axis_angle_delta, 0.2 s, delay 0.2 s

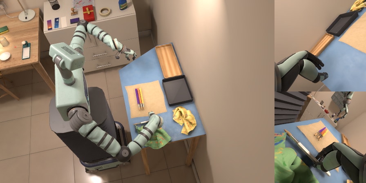R 464 -170 24, 0 0 -100, 1 100 0, 7, tips 13 29 105, 18 48 105, 4 48 105. L 421 310 134, 0 0 -100, -100 1 0, 19, tips 12 -23 104, 17 -55 106, 3 -55 105. Base. Camera 356 -902 1616, 3 53 -85, 98 -20 -9

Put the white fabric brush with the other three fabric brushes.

right position: -0.1 1.1 3.4; rotation: 0.26 0.02 -0.97 1.8; gripper: 0.0; thumb: 0.1 1.5 -0.5; index: -0.1 -0.9 -0.3; middle: 0.0 -0.6 -0.3
left position: 0.0 0.0 0.0; gripper: 2.0; thumb: 0.0 0.0 0.0; index: 0.0 0.0 0.0; middle: 0.0 0.0 0.0
base: 0.0 0.0 0.0
